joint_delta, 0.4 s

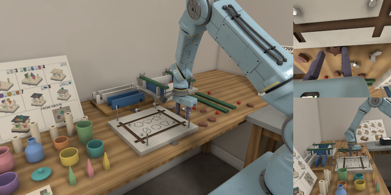R joints -7 46 -22 105 18 40 38, 561 -76 823, -1 0 -100, 99 14 -1, 43. Torso joints 498. Camera -42 525 1251, 75 -53 -39, -58 -82 -1

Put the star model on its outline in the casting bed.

R503505505505509487498500
